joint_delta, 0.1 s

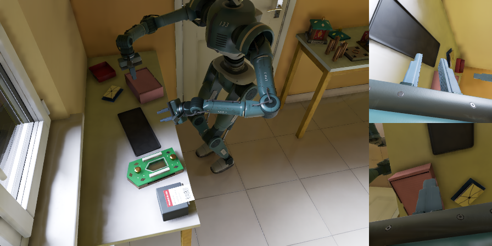R joints 72 26 -64 77 75 -103 -39, 535 -139 213, -6 6 -100, 99 -9 -7, 0. L joints 47 58 -63 105 77 -30 52, 535 164 175, 54 -63 -56, 1 -66 75, 30. Torso joints 443. Base. Camera 924 1005 1100, -36 -58 -73, -85 53 0

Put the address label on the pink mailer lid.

R499503501502500501499501 L501498500501494498506500 B502510526
